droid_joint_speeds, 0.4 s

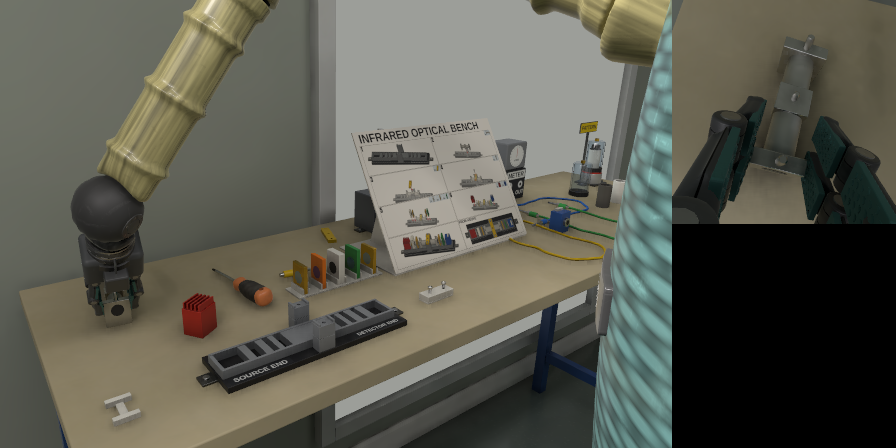R joints 116 15 23 95 69 45 127, 886 -238 52, 50 -36 -79, -58 -81 0, 39. Torso joints 777. Camera 213 299 433, 43 -85 -32, -89 -45 0

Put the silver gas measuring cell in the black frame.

[0.27, 0.08, 0.02, 0.15, 0.21, 0.00, -0.30, 0.72, 0.001]
